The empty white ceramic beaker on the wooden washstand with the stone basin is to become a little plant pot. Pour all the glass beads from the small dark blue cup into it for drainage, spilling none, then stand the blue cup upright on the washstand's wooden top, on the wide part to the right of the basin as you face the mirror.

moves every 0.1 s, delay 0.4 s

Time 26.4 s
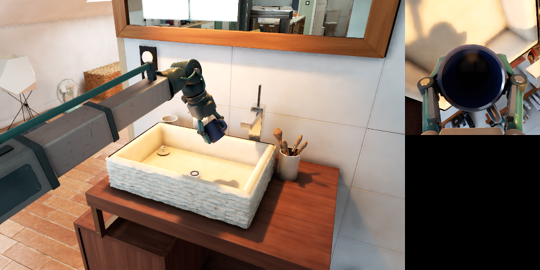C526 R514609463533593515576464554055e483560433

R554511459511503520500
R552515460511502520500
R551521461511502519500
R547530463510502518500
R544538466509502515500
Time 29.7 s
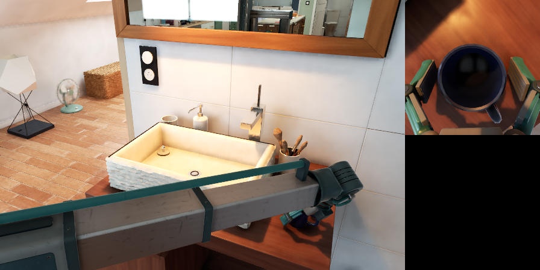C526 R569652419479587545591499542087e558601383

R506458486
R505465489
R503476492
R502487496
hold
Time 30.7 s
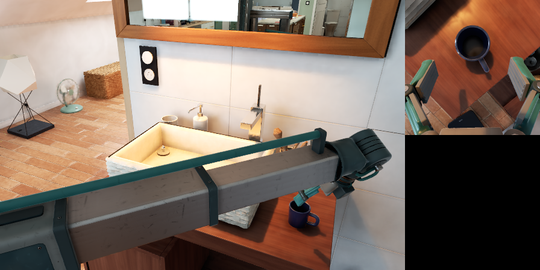C526 R573628410479587545591500542087e561580376

hold
hold
hold
hold
hold
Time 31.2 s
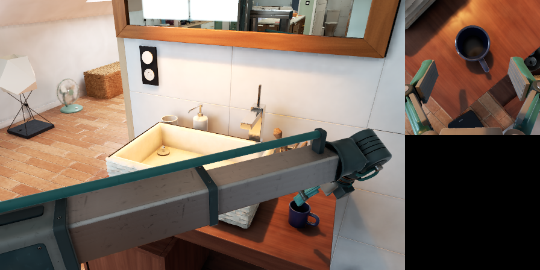C526 R573628410479587545591500542087e561580376

hold
hold
hold
hold
hold
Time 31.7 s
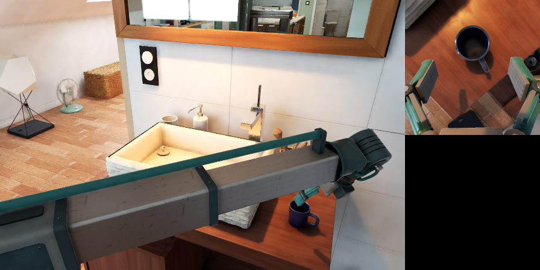C526 R573628410479587545591500542087e561580376

done
